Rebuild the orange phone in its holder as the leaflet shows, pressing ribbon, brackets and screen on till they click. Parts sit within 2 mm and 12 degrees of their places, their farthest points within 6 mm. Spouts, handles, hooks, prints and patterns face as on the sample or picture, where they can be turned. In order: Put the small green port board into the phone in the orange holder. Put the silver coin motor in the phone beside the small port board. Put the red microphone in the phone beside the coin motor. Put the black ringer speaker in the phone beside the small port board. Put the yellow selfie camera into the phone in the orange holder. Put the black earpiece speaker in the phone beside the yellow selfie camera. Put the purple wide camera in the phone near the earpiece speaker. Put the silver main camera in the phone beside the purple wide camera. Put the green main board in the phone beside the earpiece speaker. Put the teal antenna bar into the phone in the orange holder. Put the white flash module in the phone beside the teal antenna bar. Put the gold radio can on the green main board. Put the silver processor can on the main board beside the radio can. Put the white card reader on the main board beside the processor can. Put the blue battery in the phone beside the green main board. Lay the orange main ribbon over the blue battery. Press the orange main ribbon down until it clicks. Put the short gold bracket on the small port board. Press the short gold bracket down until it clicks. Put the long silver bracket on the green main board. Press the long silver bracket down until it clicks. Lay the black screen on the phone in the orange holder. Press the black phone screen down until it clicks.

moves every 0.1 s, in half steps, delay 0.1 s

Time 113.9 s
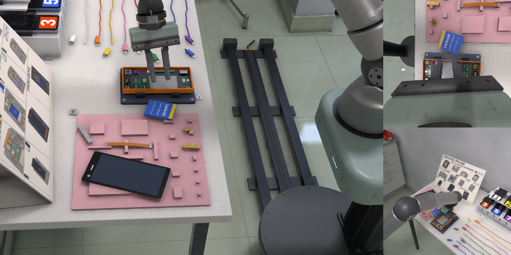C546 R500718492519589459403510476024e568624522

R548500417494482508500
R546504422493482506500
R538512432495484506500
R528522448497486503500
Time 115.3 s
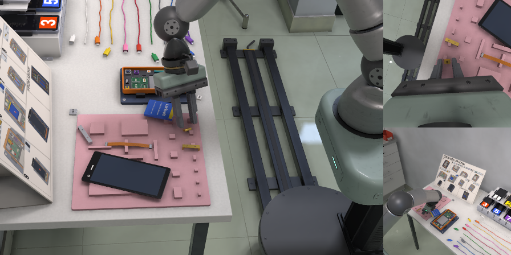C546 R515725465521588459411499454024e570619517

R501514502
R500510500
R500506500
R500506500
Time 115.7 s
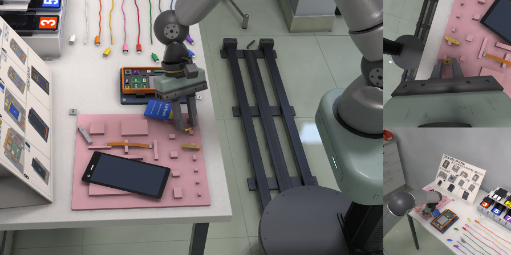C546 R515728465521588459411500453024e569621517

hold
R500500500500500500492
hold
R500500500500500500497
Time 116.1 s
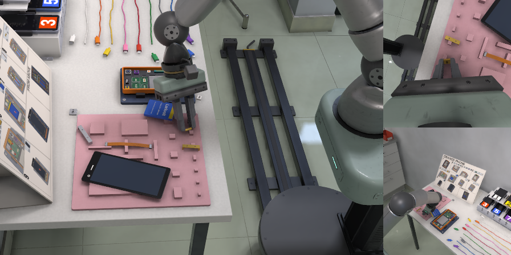C546 R515729466521588459411500454017e569621517

hold
hold
R500500500500500500496
R500500500500500500508
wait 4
R498486501502502499500
R497472503502504499500
R489460512506514498500
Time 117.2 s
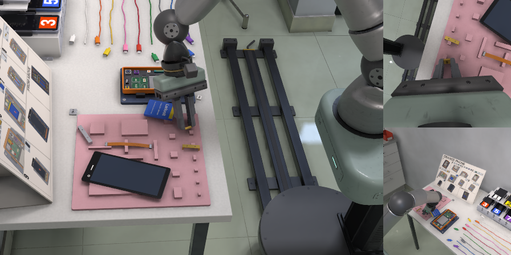C546 R515727466521589459411500454016e569620517

R478456525511526495500
R469464536512532492500
R460480547512532492500
R457492552511532495500
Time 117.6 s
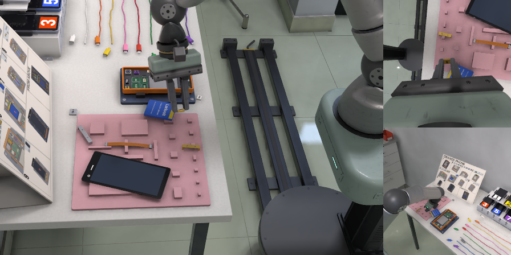C546 R509718472517591462404507473016e573616514

R457498552511534495500
R457500550511534495500
R455502551511534495500
R455502553511534495500
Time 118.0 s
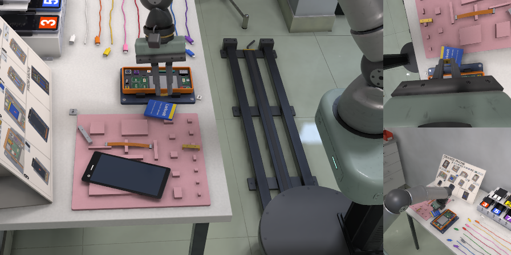C546 R500718484512593466401512500016e571618514

R455500553510534497500
R455500553510534497500
R457504552510534497500
R459510545508532498500
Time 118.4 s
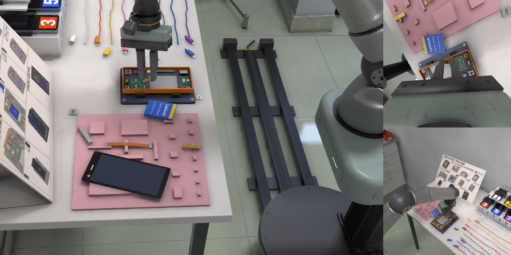C546 R489718496506595471405515527016e567621514

R466516539506530498500
R477520528506522498500
R489520514503516497500
R495512504502536491500
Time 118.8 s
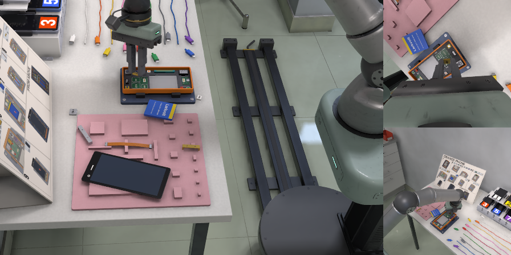C546 R483722503503597474412515546016e563625514

R498504501502562485500
R502498499502582479500
R502498499503594474500
R500500500502600472500
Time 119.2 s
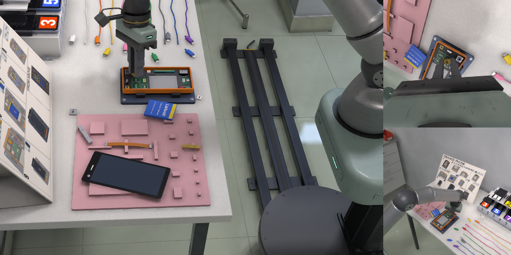C546 R483722503502597474449524583016e562625511

R500500500503600474500
R500500500503600474500
R500500500502600472500
R500500500502600472500
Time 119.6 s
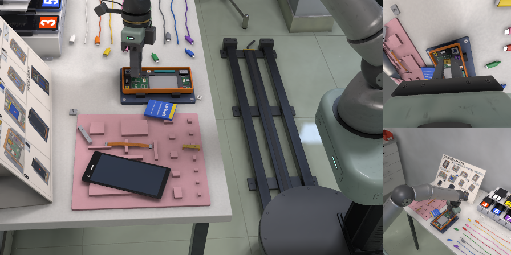C546 R483722503502597474526524593016e561624504

R500500500503600474500
R500500500503600474500
R500502500503598474500
R500502500501584477500
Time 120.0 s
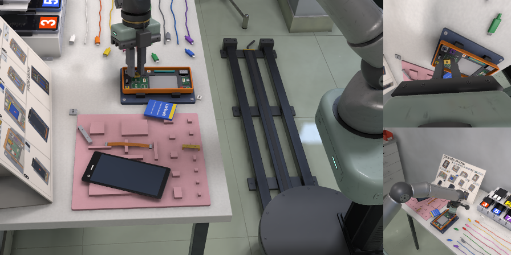C546 R483722503502597474587511547016e559624498

R500500500501564483500
R500500500502536491500
hold
hold
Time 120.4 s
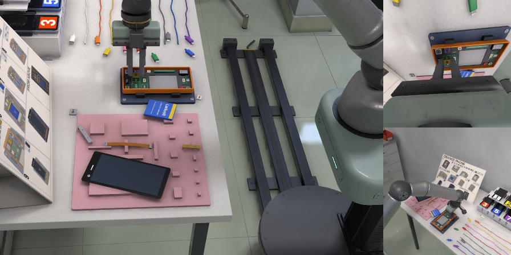C546 R483723503502597474600500509016e558625494

R500506500
R500512500
R500512500
R500510500
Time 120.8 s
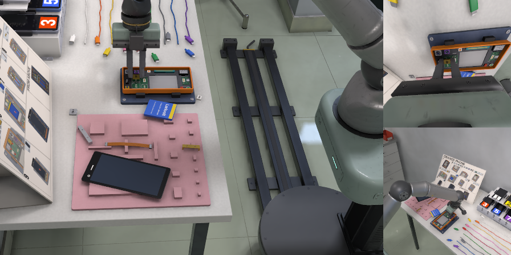C546 R483724503502597474600500509016e558625494

R499508498
R499506498
R500504500
hold
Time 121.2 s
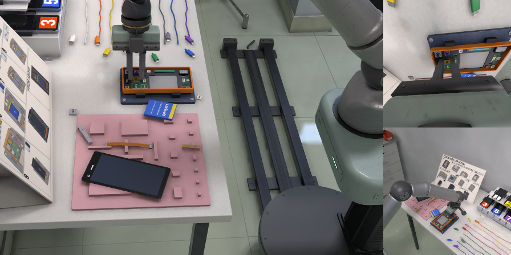C546 R483726503502597474600500510016e557626495

R500502500
hold
R500502500500498500510
R500502500500498500503
R500502500500500500500
hold
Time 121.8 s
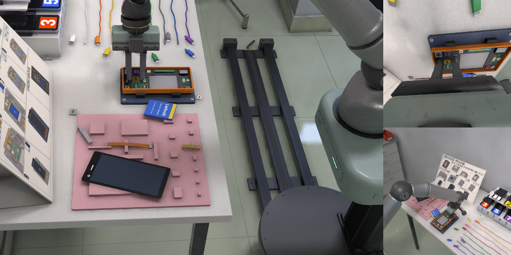C546 R483726503502597474599500510019e557626495

hold
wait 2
R499488498
R494476495
R476468482496502499500
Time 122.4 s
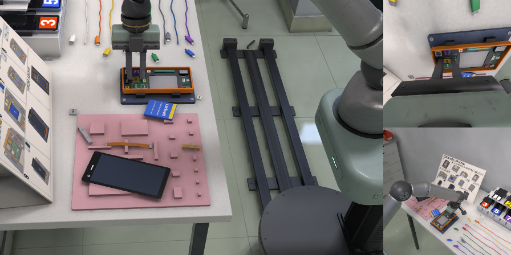C546 R483724503502597474599500510019e558625495

R457470467494504500500
R438482452492504500500
R426492441489504499500
R419500438489504499500
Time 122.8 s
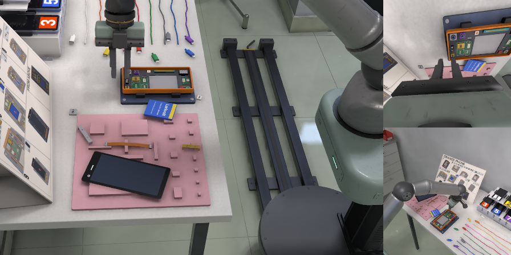C546 R472719494502595469600500508019e554629493

R419502437490504501500
R423506437490504501500
R429514444489506499500
R446526460492504500500
